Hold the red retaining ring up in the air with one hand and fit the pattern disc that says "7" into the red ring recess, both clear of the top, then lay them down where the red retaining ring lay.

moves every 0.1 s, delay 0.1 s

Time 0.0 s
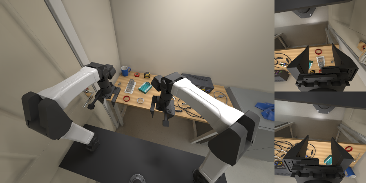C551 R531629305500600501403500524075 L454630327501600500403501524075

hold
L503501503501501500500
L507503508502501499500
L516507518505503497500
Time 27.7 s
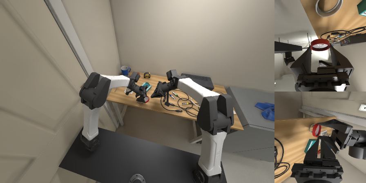C551 R525641352433570525430429510006 L517657358577560480525500597061

R515492489500500500540 L467509520500489510500
R518492486500500500540 L457513525499486514500
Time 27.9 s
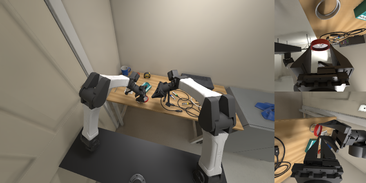C551 R527640351433570525430429510006 L515658360576563483521501598061

R519492484500500500540 L454516526499485515500
R519492483500500501540 L454518525498485516500
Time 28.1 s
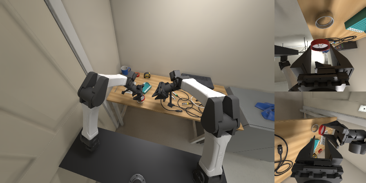C551 R530640350433570525430430511045 L507660364571569489513503599061

R519492483500500501525 L456521526498485516500
R518491483 L458525524498485515500
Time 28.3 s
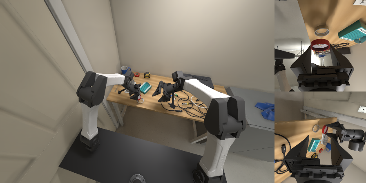C551 R533639347433570525430430511075 L500663368566575494504504600061

R518491483 L462529521498487514500
R517491483 L471532516498490510500
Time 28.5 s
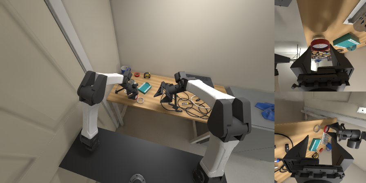C551 R536638345433570525430430511075 L493668371559581498496505600061

R517491484 L480533512499493507500
R516491485 L489529508500495504500
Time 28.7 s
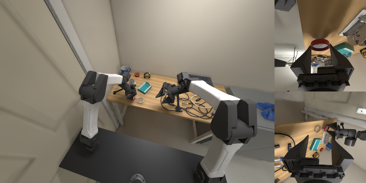C551 R539638342433570525430429511075 L488673373554584500490507599061

R514492486 L493525505
R511493488 L495520501
